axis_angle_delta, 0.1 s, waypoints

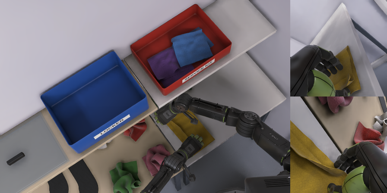R 637 22 29, 36 -18 -91, -5 98 -21, 33, tips 15 23 124, 21 71 126, 4 71 125, -13 71 122, -27 74 109. L 434 6 28, 25 -21 -95, -7 97 -24, 38, tips 15 -20 124, 21 -73 125, 4 -73 125, -13 -74 122, -28 -75 109. Base. Camera 51 321 1932, 36 -13 -92, -55 -83 -10

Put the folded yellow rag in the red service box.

right position: -0.1 0.3 1.7; rotation: 0.52 0.00 -0.85 0.7; gripper: 3.3; thumb: 0.0 0.0 0.0; index: 0.0 0.0 0.0; middle: 0.0 0.0 0.0; ring: 0.0 0.0 0.0; little: 0.0 0.0 0.0
left position: 0.0 0.0 0.0; rotation: 0.94 0.31 -0.15 3.3; gripper: 3.8; thumb: 0.0 0.2 0.0; index: 0.0 0.0 0.0; middle: 0.0 -0.1 0.0; ring: 0.0 0.1 0.0; little: 0.0 0.0 -0.1
base: 0.0 0.0 0.0
